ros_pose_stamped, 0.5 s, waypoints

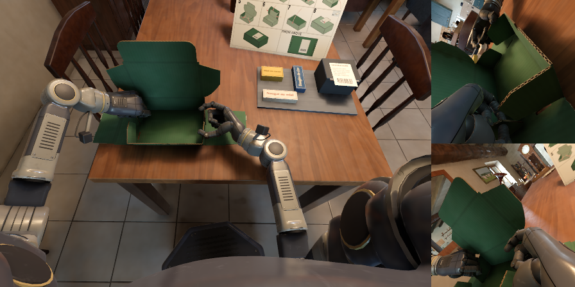R 464 -24 844, 17 98 -9, 98 -16 11, 44, tips 16 6 119, 15 87 120, 6 44 74, -10 40 66, -21 39 60. L 555 175 791, 41 -9 -91, 5 100 -7, 0, tips 17 -36 106, 20 -49 107, 7 -46 63, -10 -43 56, -22 -42 51. Base. Head -9 60. Camera 96 -10 1339, 49 -8 -87, -16 -99 0
right_pose: {position: {x: 0.4639, y: -0.0238, z: 0.8438}, orientation: {x: -0.538, y: -0.507, z: -0.539, w: 0.404}}
right_gripper: {position: 0.0442}
right_thumb: {thumb_x: 0.0161, thumb_y: 0.0060, thumb_z: 0.1186}
right_index: {index_x: 0.0147, index_y: 0.0868, index_z: 0.1199}
right_middle: {middle_x: 0.0060, middle_y: 0.0436, middle_z: 0.0743}
right_ring: {ring_x: -0.0097, ring_y: 0.0403, ring_z: 0.0663}
right_little: {little_x: -0.0212, little_y: 0.0393, little_z: 0.0600}
left_pose: {position: {x: 0.5547, y: 0.1752, z: 0.7911}, orientation: {x: 0.016, y: 0.977, z: -0.041, w: 0.209}}
left_gripper: {position: 0.0000}
left_thumb: {thumb_x: 0.0169, thumb_y: -0.0356, thumb_z: 0.1059}
left_index: {index_x: 0.0198, index_y: -0.0494, index_z: 0.1068}
left_middle: {middle_x: 0.0068, middle_y: -0.0456, middle_z: 0.0628}
left_ring: {ring_x: -0.0101, ring_y: -0.0428, ring_z: 0.0562}
left_little: {little_x: -0.0221, little_y: -0.0422, little_z: 0.0510}
base: {forward: 0.0000, left: 0.0000, turn_left: 0.000}
head: {pan: -0.160, tilt: 1.052}

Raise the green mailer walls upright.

right_pose: {position: {x: 0.4962, y: -0.0286, z: 0.8260}, orientation: {x: -0.567, y: -0.479, z: -0.513, w: 0.432}}
right_gripper: {position: 0.0422}
right_thumb: {thumb_x: 0.0142, thumb_y: 0.0080, thumb_z: 0.1187}
right_index: {index_x: 0.0147, index_y: 0.0867, index_z: 0.1199}
right_middle: {middle_x: 0.0060, middle_y: 0.0437, middle_z: 0.0744}
right_ring: {ring_x: -0.0095, ring_y: 0.0401, ring_z: 0.0663}
right_little: {little_x: -0.0209, little_y: 0.0393, little_z: 0.0601}
left_pose: {position: {x: 0.5552, y: 0.1766, z: 0.7838}, orientation: {x: 0.015, y: 0.978, z: -0.040, w: 0.205}}
left_gripper: {position: 0.0006}
left_thumb: {thumb_x: 0.0208, thumb_y: -0.0506, thumb_z: 0.0988}
left_index: {index_x: 0.0224, index_y: -0.0354, index_z: 0.0965}
left_middle: {middle_x: 0.0068, middle_y: -0.0456, middle_z: 0.0627}
left_ring: {ring_x: -0.0102, ring_y: -0.0429, ring_z: 0.0559}
left_little: {little_x: -0.0217, little_y: -0.0423, little_z: 0.0512}
base: {forward: 0.0000, left: -0.0001, turn_left: 0.000}
